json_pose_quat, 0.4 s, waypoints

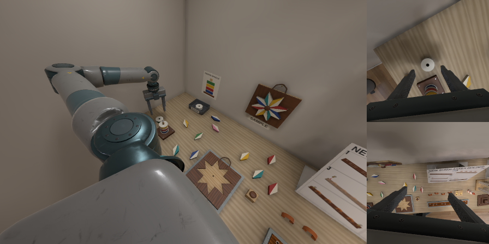R 723 -38 527, 0 0 -100, 0 -100 0, 128. L 264 712 98, -1 -1 -100, 100 -9 0, 80. Base. Head 60 46. Camera 95 73 659, 35 59 -73, 86 -50 0
{"right": {"position": [0.723, -0.038, 0.527], "rotation": [0.001, 1.000, 0.000, -0.001], "gripper": 0.128}, "left": {"position": [0.264, 0.712, 0.098], "rotation": [0.001, 0.739, 0.673, -0.005], "gripper": 0.080}, "base": [0.000, 0.000, 0.000], "head": [1.042, 0.808]}

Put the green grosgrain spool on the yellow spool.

{"right": {"position": [0.723, -0.039, 0.527]}, "left": {"position": [0.264, 0.712, 0.041], "rotation": [0.000, 0.742, 0.670, -0.001]}, "head": [1.039, 0.806]}
